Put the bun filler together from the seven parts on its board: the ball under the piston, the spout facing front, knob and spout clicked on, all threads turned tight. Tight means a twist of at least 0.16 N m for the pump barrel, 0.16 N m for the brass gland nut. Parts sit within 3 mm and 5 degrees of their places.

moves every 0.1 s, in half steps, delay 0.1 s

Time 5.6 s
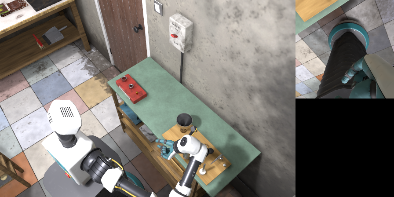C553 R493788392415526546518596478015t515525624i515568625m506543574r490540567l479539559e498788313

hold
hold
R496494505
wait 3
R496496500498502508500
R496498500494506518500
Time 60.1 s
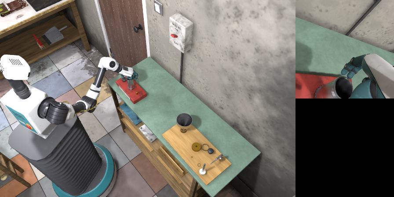C553 R442833542500600501599500516060t514509624i524584625m506585625r490540562l478540555e376828486

Rr500500502
Rt501501500r500500502l500500503
R497494499
R497478499
R497462499
R497454499l501500501
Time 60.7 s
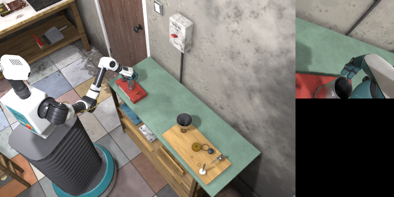C553 R442831542500600501599500517058t515510624i524583625m506584625r490540566l478539559e376828487

R497458499
R497470499
hold
hold
hold
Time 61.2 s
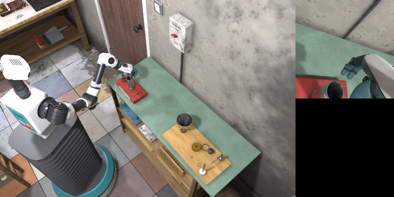C553 R442824542500600501599500517058t515510624i524583625m506584625r490540566l479539560e378824490

B499498498
B497492495
B495483490
B492473484
B490465479
B487459475
